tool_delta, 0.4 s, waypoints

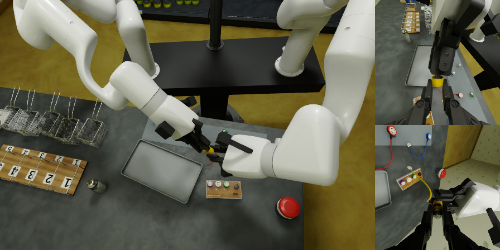R -14 567 249, 67 59 -44, 64 -76 -4, 18. L 36 592 224, -73 59 34, 38 -6 92, 19. Camera 801, -7 88 47, 100 8 0

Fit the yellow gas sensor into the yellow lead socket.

R508499511501502500483 L516501505500502502481
